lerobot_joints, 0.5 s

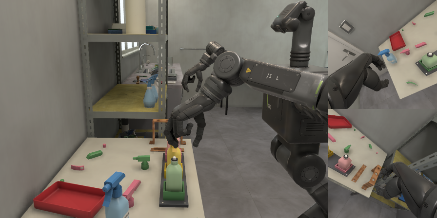R joints 108 88 -79 132 83 -83 44, 359 -339 303, 1 0 -100, 100 0 1, 31, tips 15 24 124, 24 69 126, 6 70 125, -10 40 66, -21 39 59. L joints 140 77 -121 121 81 -71 45, 428 335 292, 0 0 -100, -100 0 0, 37, tips 14 -21 124, 23 -72 125, 7 -73 126, -10 -40 66, -21 -39 60. Torso joints 297. Base. Camera 469 1009 564, 2 -96 -26, -100 -3 0
{"right_j1.pos": 108.4, "right_j2.pos": 87.9, "right_j3.pos": -78.6, "right_j4.pos": 131.9, "right_j5.pos": 83.0, "right_j6.pos": -83.2, "right_j7.pos": 44.4, "right_grip.pos": 32, "right_thumb_x.pos": 14.6, "right_thumb_y.pos": 24.0, "right_thumb_z.pos": 124.3, "right_index_x.pos": 23.7, "right_index_y.pos": 69.4, "right_index_z.pos": 125.5, "right_middle_x.pos": 6.3, "right_middle_y.pos": 69.8, "right_middle_z.pos": 125.2, "right_ring_x.pos": -9.6, "right_ring_y.pos": 40.0, "right_ring_z.pos": 65.8, "right_little_x.pos": -21.1, "right_little_y.pos": 39.1, "right_little_z.pos": 59.3, "left_j1.pos": 139.6, "left_j2.pos": 76.7, "left_j3.pos": -120.8, "left_j4.pos": 120.7, "left_j5.pos": 81.2, "left_j6.pos": -70.9, "left_j7.pos": 44.8, "left_grip.pos": 38, "left_thumb_x.pos": 14.3, "left_thumb_y.pos": -20.7, "left_thumb_z.pos": 124.2, "left_index_x.pos": 23.3, "left_index_y.pos": -71.7, "left_index_z.pos": 125.0, "left_middle_x.pos": 6.7, "left_middle_y.pos": -72.9, "left_middle_z.pos": 125.6, "left_ring_x.pos": -9.9, "left_ring_y.pos": -40.5, "left_ring_z.pos": 65.7, "left_little_x.pos": -21.5, "left_little_y.pos": -38.9, "left_little_z.pos": 59.8, "t1.pos": 296.7, "forward.pos": 0.0, "left.pos": 0.0, "turn_left.pos": 0.0}

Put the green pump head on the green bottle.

{"right_j1.pos": 108.2, "right_j2.pos": 88.4, "right_j3.pos": -78.7, "right_j4.pos": 131.7, "right_j5.pos": 83.1, "right_j6.pos": -82.7, "right_j7.pos": 43.8, "right_grip.pos": 32, "right_thumb_x.pos": 14.6, "right_thumb_y.pos": 24.1, "right_thumb_z.pos": 124.3, "right_index_x.pos": 23.6, "right_index_y.pos": 69.4, "right_index_z.pos": 125.5, "right_middle_x.pos": 6.3, "right_middle_y.pos": 69.9, "right_middle_z.pos": 125.2, "right_ring_x.pos": -9.6, "right_ring_y.pos": 39.9, "right_ring_z.pos": 65.8, "right_little_x.pos": -20.8, "right_little_y.pos": 39.0, "right_little_z.pos": 59.3, "left_j1.pos": 139.6, "left_j2.pos": 76.2, "left_j3.pos": -120.8, "left_j4.pos": 120.9, "left_j5.pos": 81.2, "left_j6.pos": -71.0, "left_j7.pos": 45.4, "left_grip.pos": 38, "left_thumb_x.pos": 14.0, "left_thumb_y.pos": -20.4, "left_thumb_z.pos": 124.2, "left_index_x.pos": 23.3, "left_index_y.pos": -71.8, "left_index_z.pos": 124.9, "left_middle_x.pos": 6.7, "left_middle_y.pos": -72.1, "left_middle_z.pos": 125.6, "left_ring_x.pos": -10.0, "left_ring_y.pos": -40.2, "left_ring_z.pos": 65.6, "left_little_x.pos": -21.2, "left_little_y.pos": -39.0, "left_little_z.pos": 59.8, "t1.pos": 296.7, "forward.pos": -12.1, "left.pos": 86.2, "turn_left.pos": 0.1}
